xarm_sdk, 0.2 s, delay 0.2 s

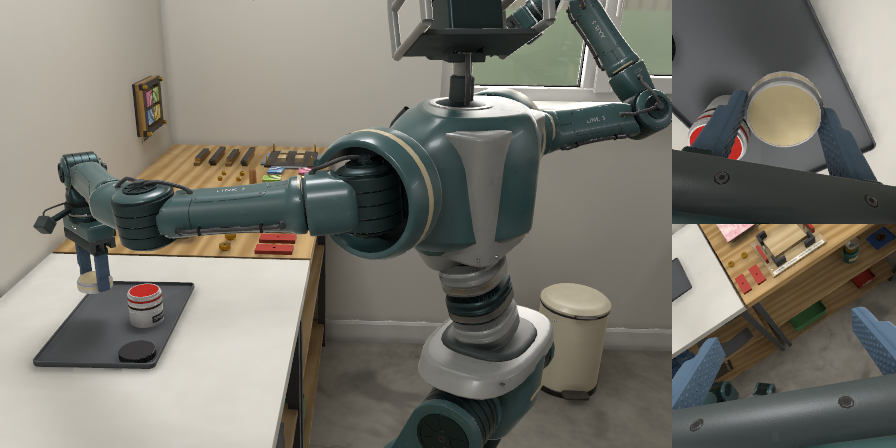R 182 -443 470, 72 19 -67, 20 -98 -6, 110. L 595 312 95, 0 1 -100, 98 -18 -1, 61. Base. Camera -408 942 633, 54 -76 -36, -81 -59 1
right.set_servo_cartesian([182.0, -442.7, 469.9, -174.7, -48.1, 7.5])
right.set_gripper_position(850)
left.set_servo_cartesian([595.1, 312.0, 94.5, -179.6, -0.8, 79.9])
left.set_gripper_position(472)
base.move(0.0, 0.0, 0.0)

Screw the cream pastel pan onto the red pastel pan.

right.set_servo_cartesian([181.9, -442.7, 469.8, -174.8, -48.1, 7.5])
left.set_servo_cartesian([549.6, 255.3, 107.5, -179.8, -0.4, 111.9])
left.set_gripper_position(396)
base.move(-0.2, 0.0, 0.0)
